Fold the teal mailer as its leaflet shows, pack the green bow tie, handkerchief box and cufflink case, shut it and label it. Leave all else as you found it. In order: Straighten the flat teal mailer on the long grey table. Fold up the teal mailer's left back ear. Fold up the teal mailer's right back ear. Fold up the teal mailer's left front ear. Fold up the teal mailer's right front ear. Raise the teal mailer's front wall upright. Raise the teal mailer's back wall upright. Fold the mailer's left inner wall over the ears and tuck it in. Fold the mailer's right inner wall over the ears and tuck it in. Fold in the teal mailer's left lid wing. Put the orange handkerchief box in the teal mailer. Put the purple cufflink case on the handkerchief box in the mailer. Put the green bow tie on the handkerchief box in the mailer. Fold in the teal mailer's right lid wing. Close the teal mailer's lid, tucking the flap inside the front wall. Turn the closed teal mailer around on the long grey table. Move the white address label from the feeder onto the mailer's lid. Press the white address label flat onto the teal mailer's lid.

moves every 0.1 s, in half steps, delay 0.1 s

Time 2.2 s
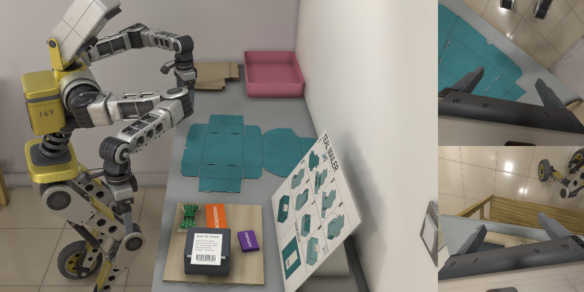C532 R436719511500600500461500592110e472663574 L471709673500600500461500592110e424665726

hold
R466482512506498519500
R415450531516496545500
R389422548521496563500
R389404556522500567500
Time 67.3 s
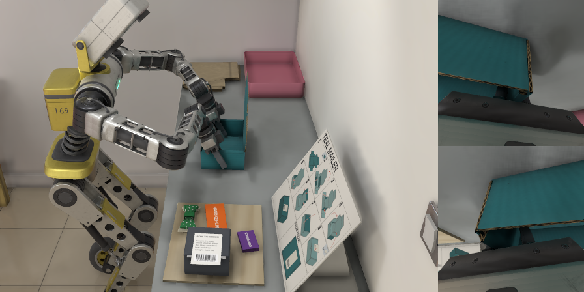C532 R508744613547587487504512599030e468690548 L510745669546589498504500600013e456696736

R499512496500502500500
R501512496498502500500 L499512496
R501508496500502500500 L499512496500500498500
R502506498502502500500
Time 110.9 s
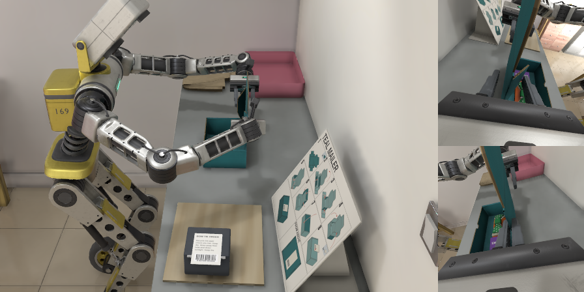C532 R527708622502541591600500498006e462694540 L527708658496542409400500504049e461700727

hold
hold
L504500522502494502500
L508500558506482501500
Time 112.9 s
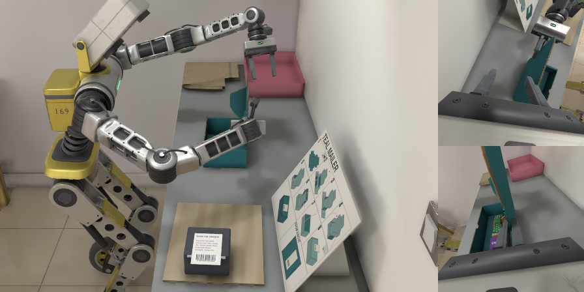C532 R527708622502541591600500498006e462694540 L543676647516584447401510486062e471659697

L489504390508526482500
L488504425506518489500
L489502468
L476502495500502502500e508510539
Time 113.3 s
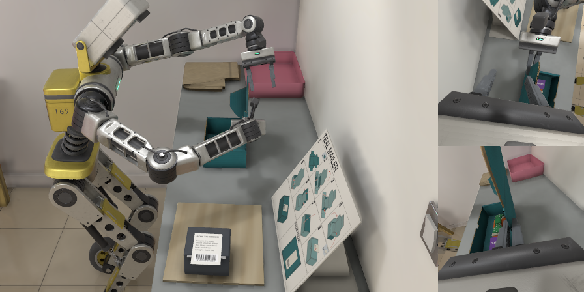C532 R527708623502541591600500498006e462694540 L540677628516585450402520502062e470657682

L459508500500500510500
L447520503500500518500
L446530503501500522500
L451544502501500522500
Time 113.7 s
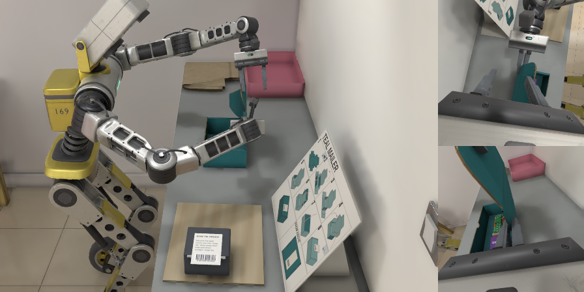C532 R526708623501542591600499499006e462694540 L532679628510586450401512502061e471660691

L457552501500502520500
L465554499501502514500
R506506499498504502540 L473550499
R506506499498504502540 L482534500
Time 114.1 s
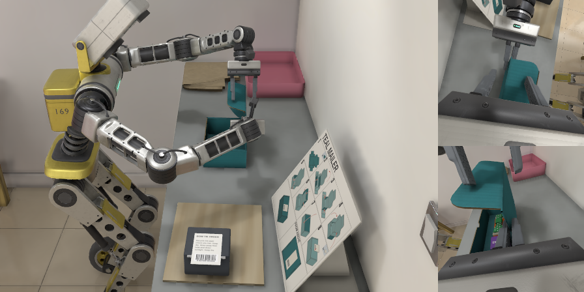C532 R526708623501542591600499499006e462694540 L524688628500587450400501502061e473668697

R504506499498502502540 L492516500
R502502500500502502517 L496504501
R503500495 L496502501
R502498463494510501500 L498502500
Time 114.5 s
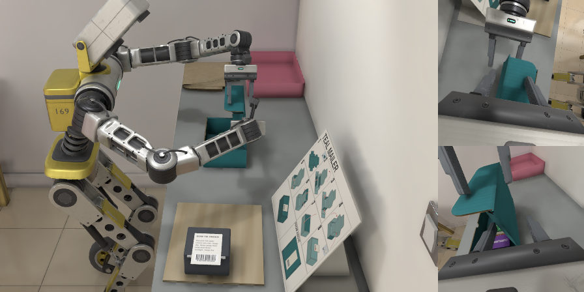C532 R527709622502542591600500498063e462695540 L521691628499587450400500503062e473671700

R501498426490518500500
R499500418490518500500
R503506436490510500460
R513528465490496500460
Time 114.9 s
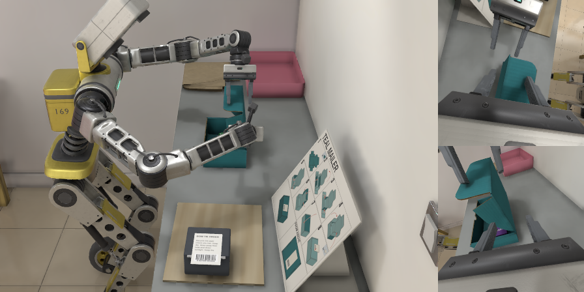C532 R527708609511547587599500487062e456692532 L521691628499587450400500503062e473671701

R521550485490480500460
R524560499492474502474
R523556501492474500500
R521556502492474500500
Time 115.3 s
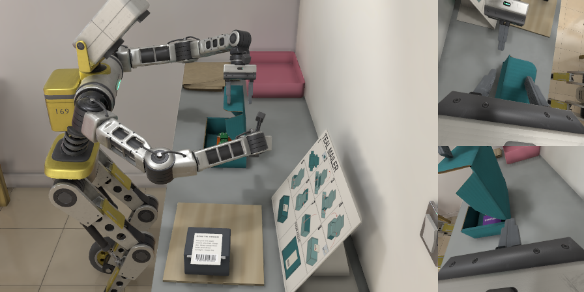C532 R531718606500553585600500501000e461693538 L521691628498587450400500503062e473671701

R523556503492474500500
R519546504494478501500
R509524502
R504508497498498498500
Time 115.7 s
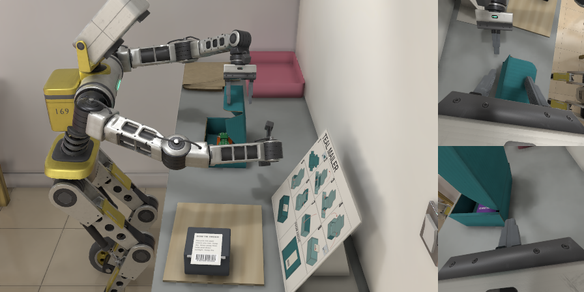C532 R535728607485557581598500518000e471693555 L521691628498587450400500503062e473671701

hold
hold
hold
R497512535
R495524573500502502500
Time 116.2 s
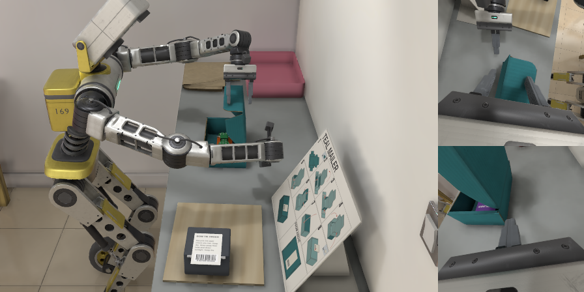C532 R535729606485557581598499518000e471693556 L521691628498587450400500503062e473671701

R492530589500502502500
R493528583500502500500
R493522565
R493516544500502500500
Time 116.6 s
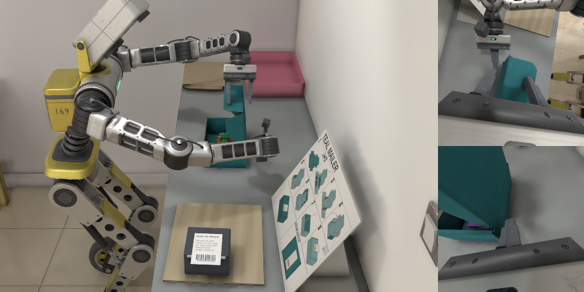C532 R534733621486557581598500517000e472697560 L521691628498587450400500503062e473671701

R488508523
R484502510 L500506500
L484524501500500500500e499510523
L468542503500502500500e496530538
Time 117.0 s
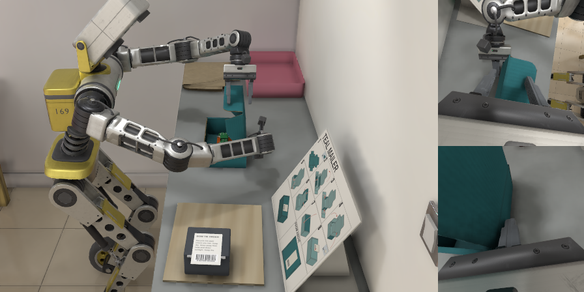C532 R532736629487557581599500516000e471699560 L520691628498587450400500503062e473672701

R500502500e502494498 L464554503e494540540
L466558505
L466560505
L468562505
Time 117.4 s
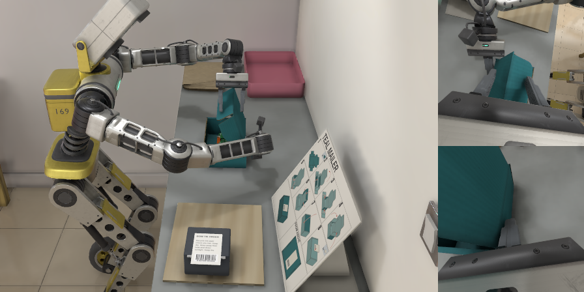C532 R531736629487557581599500516000e471699559 L514699628498586450400500504062e472678709

L470562504501500496500
L474562503500500488500
L478562504499500478500
L480560504501500467500
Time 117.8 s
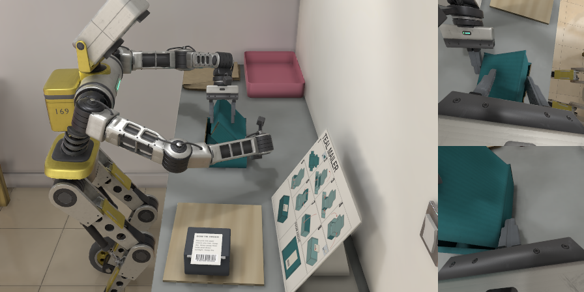C532 R531736629487557581599500516000e471699559 L505712629500586449400503504062e469686715

L482552504501500455500
L480548502499500457503
L476538503500500492500e488516519
L476530503500500531500e501506494
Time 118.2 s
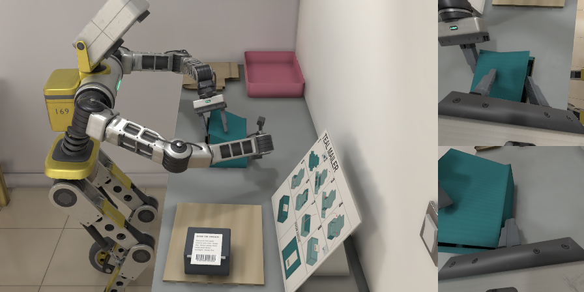C532 R531736629487557581599500516000e471699559 L500723629525582449405531504066e465693724

L486532501503500554500e511506473
L494532499504500558500
L498520498502500538500
R501494494 L500508500
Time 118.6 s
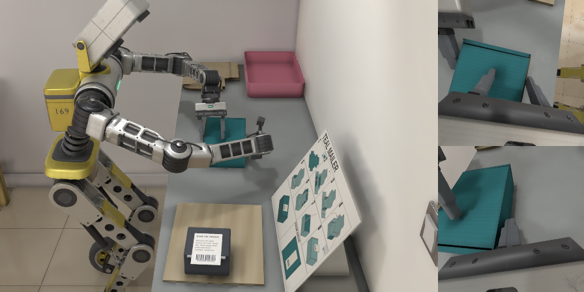C532 R531736629487557581599500516000e471699559 L497728629499587450400502504066e466694720

R502466459500504500500 L502488502502500498500
R498436421500510500500 L507464505503500493460
R478426406500520500500 L522448516503500493500
R457436413500526500500 L534450528505500495500
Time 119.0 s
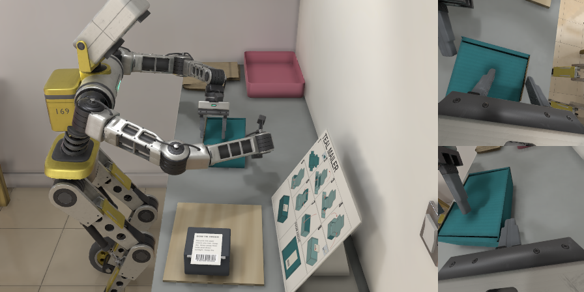C532 R531732623488557581599500514000e468696551 L497727630495587450400497505066e467693719

R443440414500530500500 L546454535506500499500
R440436410500532500500 L551452540506500501500
R456452436500522500500 L556450543508500500500
R480480473 L556450543508500498500
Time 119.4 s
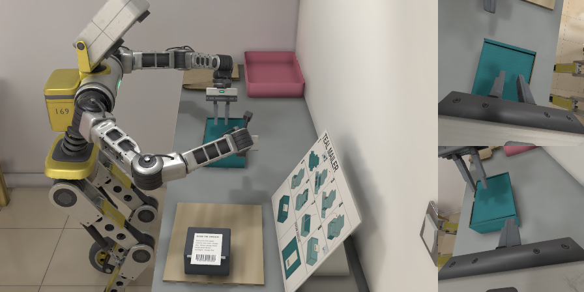C532 R520715601508558581600499491000e451691526 L507715637497589454400499505026e468686719

R498498498502500502500 L541466532506500499500
L517486515
R498500500500500500500
hold
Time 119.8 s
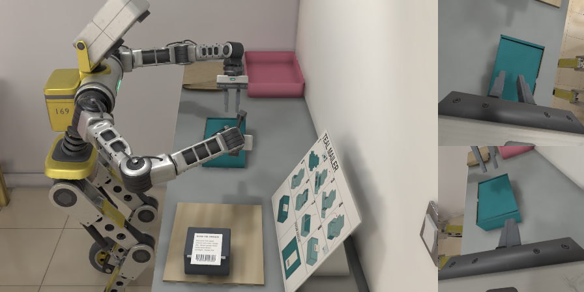C532 R518713598511557581599500487000e447690523 L515707644498591458400500505026e469680717

hold
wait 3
L498498500
hold
L498498500
